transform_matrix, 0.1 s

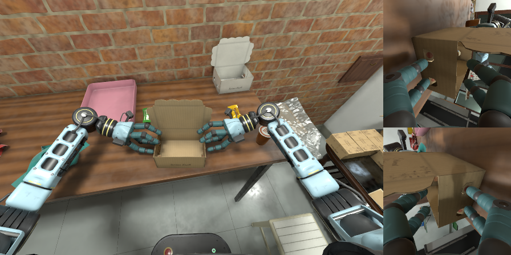R 445 -65 68, -15 89 -42, 7 -42 -91, 59, tips 19 -38 131, 19 38 131, -19 38 131, -19 -38 131. L 444 120 69, -13 -90 -42, -6 -42 91, 59, tips 19 38 131, 19 -38 131, -19 -38 131, -19 38 131. Base. Head -2 52. Camera 129 -2 546, 62 -2 -79, -3 -100 0
right matrix: 0.987 0.066 -0.146 0.445 0.160 -0.417 0.895 -0.065 -0.002 -0.906 -0.423 0.068; gripper: 0.059; thumb: 0.019 -0.038 0.131; index: 0.019 0.038 0.131; middle: -0.019 0.038 0.131; ring: -0.019 -0.038 0.131
left matrix: 0.990 -0.055 -0.127 0.444 -0.138 -0.420 -0.897 0.120 -0.003 0.906 -0.423 0.069; gripper: 0.059; thumb: 0.019 0.038 0.131; index: 0.019 -0.038 0.131; middle: -0.019 -0.038 0.131; ring: -0.019 0.038 0.131
base: 0.000 0.000 0.000
head: -0.034 0.901

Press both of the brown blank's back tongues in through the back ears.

right matrix: 0.987 0.065 -0.144 0.445 0.158 -0.418 0.894 -0.064 -0.002 -0.906 -0.423 0.068; gripper: 0.060; middle: -0.019 0.037 0.131
left matrix: 0.991 -0.055 -0.125 0.444 -0.136 -0.421 -0.897 0.120 -0.003 0.906 -0.424 0.068; gripper: 0.060; middle: -0.019 -0.039 0.131
